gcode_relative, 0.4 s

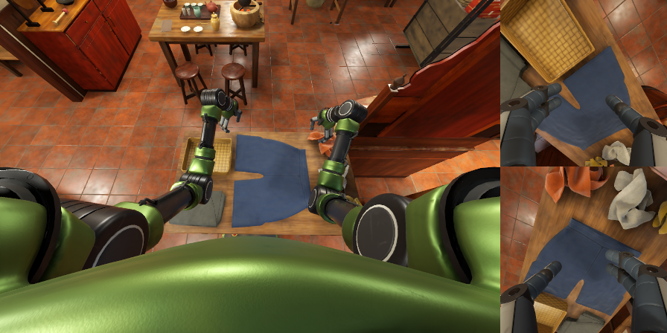R 589 -341 1110, 1 -1 -100, -86 -51 -1, 64, tips 0 -42 145, 12 40 147, -12 40 147. L 645 92 1111, 1 1 -100, 73 -68 0, 65, tips 0 41 145, 12 -40 147, -12 -40 147. Base. Head 0 66. Camera 95 -1 1812, 41 0 -91, 0 -100 0

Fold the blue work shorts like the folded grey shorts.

T1 G91 G1 X8.1 Y7.3 Z0.6 A0.0 B0.0 C0.0 S65.0
T2 G91 G1 X7.4 Y-21.1 Z-0.3 A-0.1 B0.4 C-0.7 S65.1
